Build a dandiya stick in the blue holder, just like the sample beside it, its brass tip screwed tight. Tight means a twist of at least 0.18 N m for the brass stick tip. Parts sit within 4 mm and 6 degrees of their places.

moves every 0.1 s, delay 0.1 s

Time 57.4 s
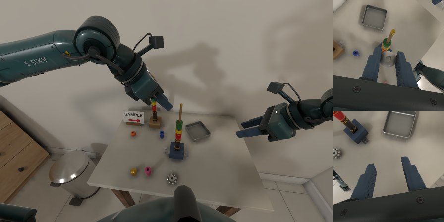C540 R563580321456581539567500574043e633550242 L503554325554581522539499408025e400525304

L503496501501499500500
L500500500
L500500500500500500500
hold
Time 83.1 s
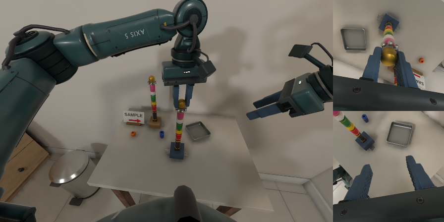C540 R563559321456580540567500574057e631552251 L511560328500600499400500506024e439520317

L500500500501559499500
L500500500501559500500
L500500500501560500500
L500500501501556500516
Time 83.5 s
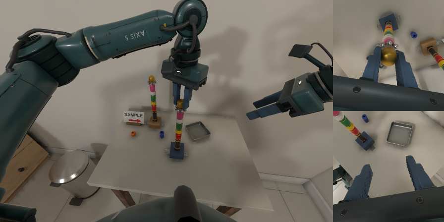C540 R563559321456580540567500574057e631552251 L511560328499600500442500581024e439523318

L500500501500535500500
L500500500500512500500
L500500499500502500500
L500500500500496500500
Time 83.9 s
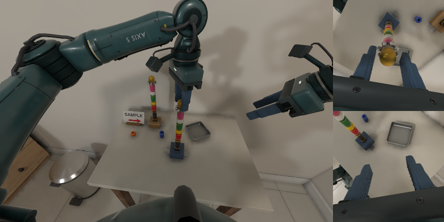C540 R563559321456580540567500574057e631552251 L511560328500600500470500595040e440524318

L500500500500476500500
L500500500500456500500e497492498
L500500499499446500500e495481495
L500500500499444500500
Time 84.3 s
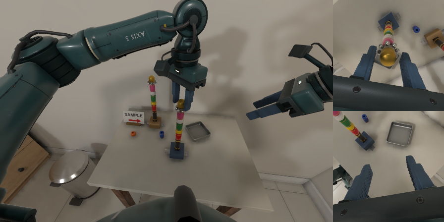C540 R563559321456580540567500574057e631552251 L511560328500600500425500566040e439520317

L500499500499444500500e498486496
L501500500499444500500
L501500500500444500500
L501500500500444500500
